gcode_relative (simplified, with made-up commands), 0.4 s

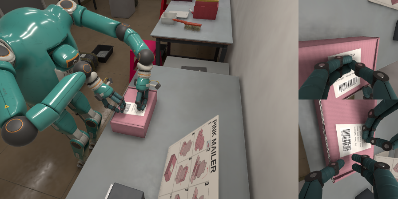R 457 -144 108, 53 1 -85, 85 1 53, 15, tips 0 -17 146, 12 15 147, -12 15 146. L 541 -93 88, -2 -47 -88, -7 -88 47, 0, tips 0 9 143, 12 0 143, -12 0 143. Base. Camera 762 -645 726, -22 68 -70, 96 27 -3

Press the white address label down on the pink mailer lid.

T1 G91 G1 X6.1 Y-18.5 Z-20.6 A-0.3 B-2.0 C0.0 S14.4
T2 G91 G1 X-19.1 Y-1.1 Z8.5
T2 M100 (thumb) 0.0 -2.3 -0.6
T2 M100 (index) 0.0 2.0 -0.7
T2 M100 (middle) 0.0 2.3 -0.1
